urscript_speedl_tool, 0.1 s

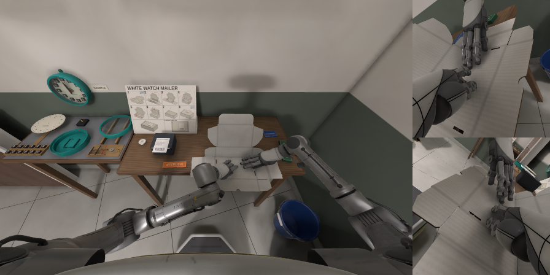R 312 696 381, -3 100 1, -100 -3 2, 39, tips 31 107 99, 29 155 104, 5 169 106, -19 157 105. L 80 679 301, 0 100 1, -70 1 -71, 34, tips 31 -105 101, 29 -155 105, 3 -155 121, -19 -156 106. Base. Head 0 49. Camera 1478, 0 75 66, 100 0 0

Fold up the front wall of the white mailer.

speedl(in_tool([0.000, 0.000, 0.000, 0.00, 0.00, 0.00]), a=5) # right
rq_move(160) # right
set_thumb([-0.001, -0.011, 0.014]) # right
set_index([0.000, 0.000, 0.000]) # right
set_middle([0.000, 0.000, 0.000]) # right
set_ring([0.000, 0.000, 0.000]) # right
speedl(in_tool([0.101, 0.072, -0.039, 0.01, 0.00, -0.22]), a=5) # left
rq_move(192) # left
set_thumb([0.000, 0.000, 0.000]) # left
set_index([0.000, 0.000, 0.000]) # left
set_middle([0.010, -0.021, -0.013]) # left
set_ring([0.000, 0.000, 0.000]) # left
set_base([0.000, 0.000, 0.00])
set_head([0.00, 0.00])
